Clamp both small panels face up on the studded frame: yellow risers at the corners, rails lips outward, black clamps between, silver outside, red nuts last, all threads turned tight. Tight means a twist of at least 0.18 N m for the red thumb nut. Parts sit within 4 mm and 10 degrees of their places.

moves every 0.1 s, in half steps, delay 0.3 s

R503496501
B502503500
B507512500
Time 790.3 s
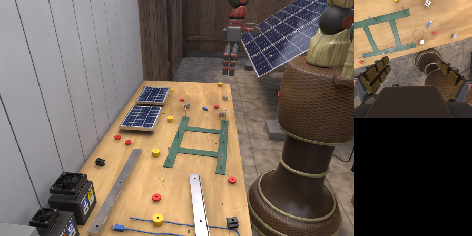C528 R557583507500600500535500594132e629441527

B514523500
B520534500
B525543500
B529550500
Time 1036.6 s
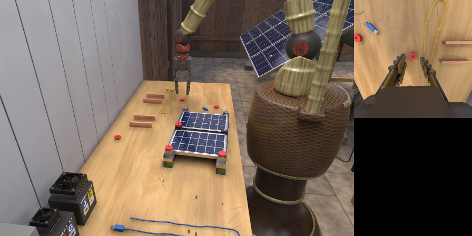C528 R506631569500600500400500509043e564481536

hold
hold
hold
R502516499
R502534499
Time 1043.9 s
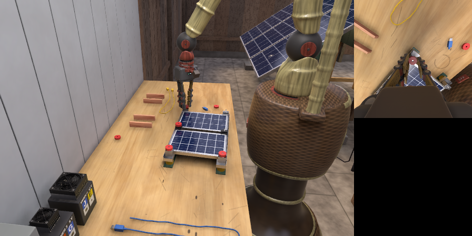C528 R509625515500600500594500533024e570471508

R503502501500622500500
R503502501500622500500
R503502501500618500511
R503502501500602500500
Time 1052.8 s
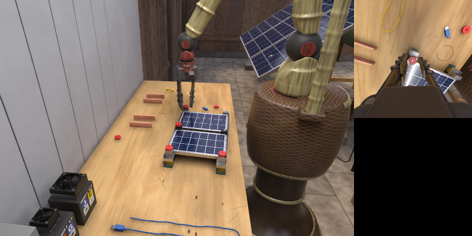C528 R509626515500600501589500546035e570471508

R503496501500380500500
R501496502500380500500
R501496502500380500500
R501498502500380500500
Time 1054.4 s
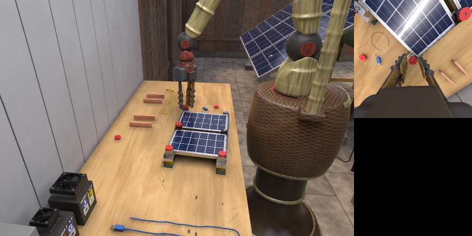C528 R509626514500600500435500424035e570471508

R503496501500544500500
R501496502500586500500
R501498502501608502500
R501498502501618502500
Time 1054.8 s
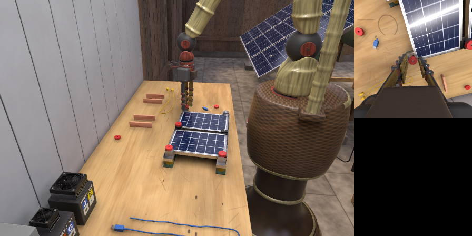C528 R509625514500600500447500415027e570471508

R501498502498620501500
R501498502498620501500
R502498503500620500500
R502498503500620500500
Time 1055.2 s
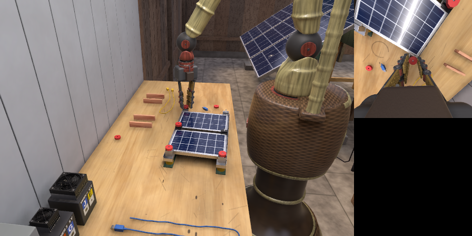C528 R509625514500600500404500472024e570471507

R502498503500620500500
R502498503500620500500
R504498502500620500500
R504498502500620500500
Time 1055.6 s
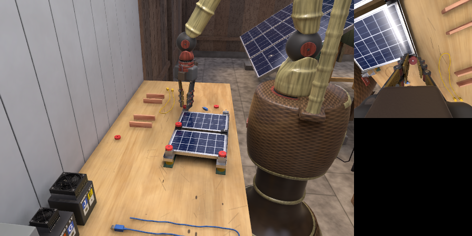C528 R509625514500600500417500556024e570471508

R504498502500620500500
R504498502500620500500
R504498502500620500500
R505498501500620500500
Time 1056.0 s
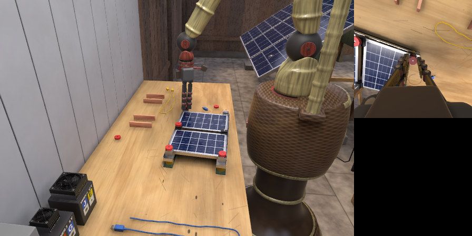C528 R509625515500600500503500600024e570471508

R505498501500620500500
R505498501500620500500
R505498501500620500500
R504498500500620500500
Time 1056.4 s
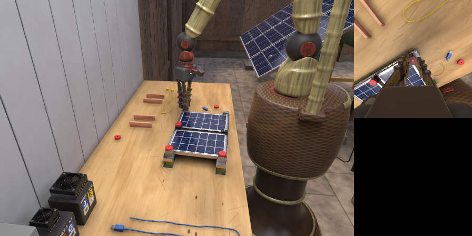C528 R509625515500600500579500561024e570471508

R504498500500620500500
R504498500500620500500
R504498500500620500500
R504498500500620500500
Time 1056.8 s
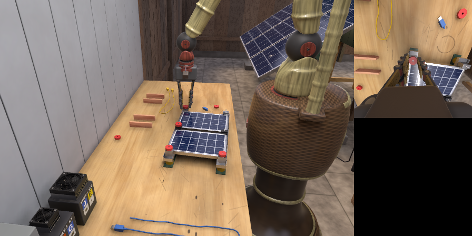C528 R509625515500600500599500488024e570471508

R502498499500618500511
R502498499500602500500
R502498499500580500500
R502498499500546500500
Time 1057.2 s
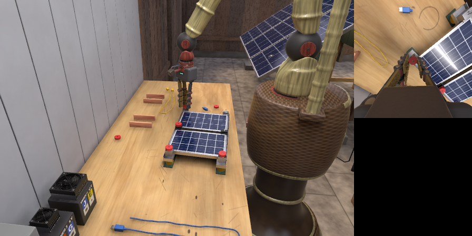C528 R509625515500600500546500411024e570471508

hold
hold
hold
hold
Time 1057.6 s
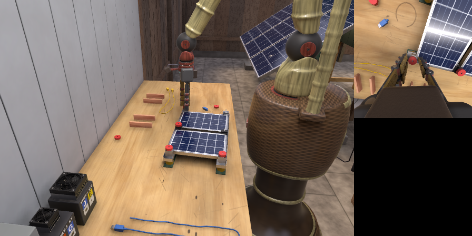C528 R509626514500600500510500401035e570471508

hold
R503498501500472500500
R503498501500442500500
R503496501500414500500
R503496501501396502500
R504496502500388500500
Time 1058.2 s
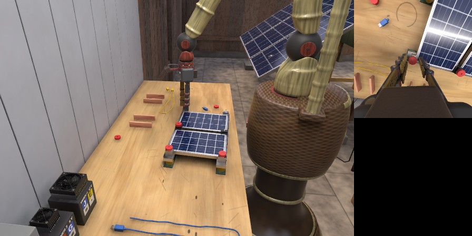C528 R509626514500600500524500403035e569471508

R504496502500386500500
R501496502500384500500
R501496502500384500500
R503498501500386500500
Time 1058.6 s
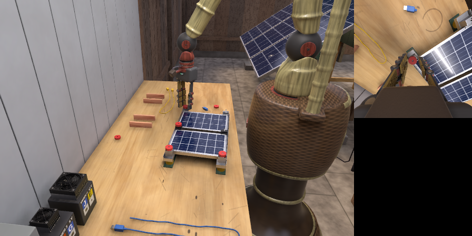C528 R510626514500600500584500446035e570471508

R503498501500386500500
R503496501500386500500
R501496502500386500500
R502496503500386500500
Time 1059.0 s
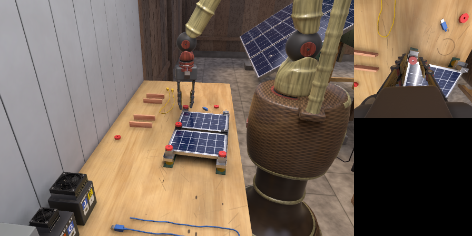C528 R509626514500600500596500528035e570471508

R501496502500386500500
R501496502500386500500
R503498501500386500500
R503498501500386500500
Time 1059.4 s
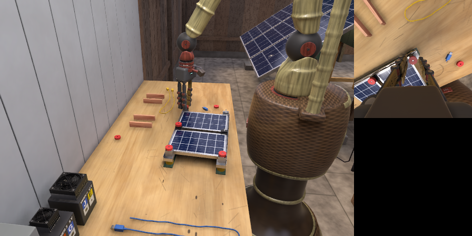C528 R509626515500600500543500590035e570471508

R503496501500384500500
R501496502500384500500
R500496500501386502500
R502496499501386502500
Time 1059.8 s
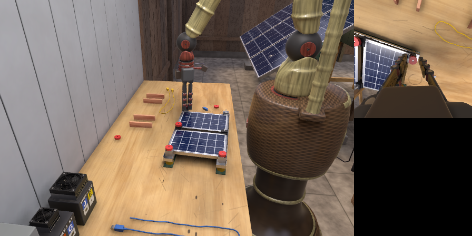C528 R509626515500600500461500592035e570471508

R503496501500386500500
R503496501500386500500
R503498501500386500500
R503498501500386500500
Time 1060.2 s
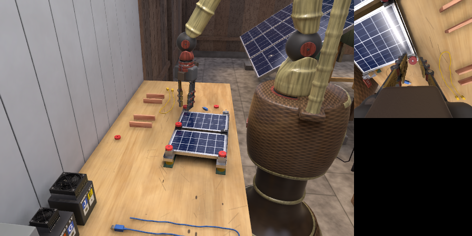C528 R509625514500600500405500531035e570471508

R503496501500388500479
R503496501500404500500
R503496501500430500500
R503498501500484500500
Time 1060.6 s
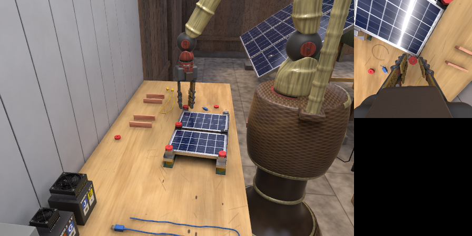C528 R509626514500600500409500459035e570471508

R501496502501538502500
R501496502501580502500
R501496502498600501500
R503496501498608501500
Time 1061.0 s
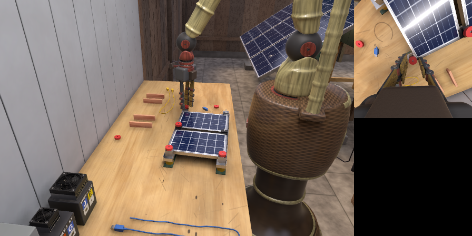C528 R509625514500600500434500425029e570471507

R503496501500610500500
R502496499500612500500
R502498499500612500500
R502498499500614500500
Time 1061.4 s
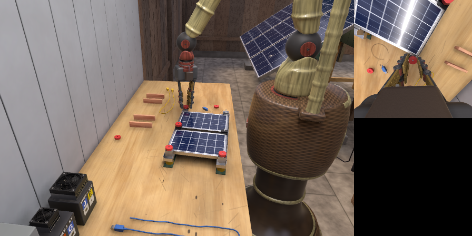C528 R509625515500600500403500477025e570471508

R502498499498614501500
R502498499498614501500
R500498500498616501500
R500498500501618502500
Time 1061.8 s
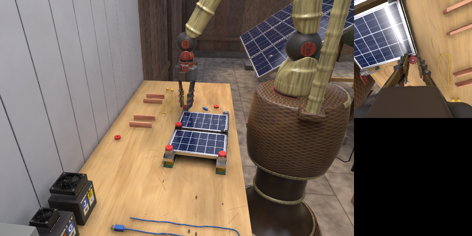C528 R509625515500600500421500561024e570471508

R500498500501618502500
R500498500499618503500
R501498502498616501500
R503498501501614502500
